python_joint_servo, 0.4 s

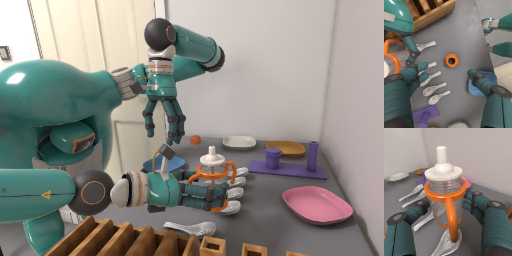R joints 104 47 -86 95 59 1 114, 578 136 118, 29 92 -26, 95 -30 1, 55, tips 0 -39 145, 12 33 146, -12 33 146. L joints 118 74 -62 123 109 -92 78, 417 137 198, 2 -12 -99, -100 1 -3, 76, tips 0 47 146, 12 -46 147, -12 -46 146. Torso joints 362. Base. Camera 856 -184 368, -69 67 -28, 71 70 -5
right.servo_j([1.822, 0.824, -1.494, 1.660, 1.026, 0.014, 1.985])
right.gripper.move(0.055)
right.move_thumb(0.000, -0.039, 0.145)
right.move_index(0.012, 0.033, 0.146)
right.move_middle(-0.012, 0.033, 0.146)
left.servo_j([2.053, 1.284, -1.081, 2.139, 1.911, -1.601, 1.364])
left.gripper.move(0.076)
left.move_thumb(0.000, 0.047, 0.146)
left.move_index(0.012, -0.046, 0.147)
left.move_middle(-0.012, -0.046, 0.146)
torso.move(0.362)
base.move(0.000, 0.000, 0.000)

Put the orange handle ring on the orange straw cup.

right.servo_j([1.810, 0.802, -1.464, 1.622, 1.025, -0.009, 1.979])
right.gripper.move(0.040)
right.move_thumb(0.000, -0.004, 0.135)
right.move_index(0.012, 0.005, 0.137)
right.move_middle(-0.012, 0.006, 0.138)
left.servo_j([1.977, 1.253, -1.162, 2.219, 1.792, -1.590, 1.170])
left.gripper.move(0.077)
left.move_thumb(0.000, 0.048, 0.146)
left.move_middle(-0.012, -0.047, 0.147)
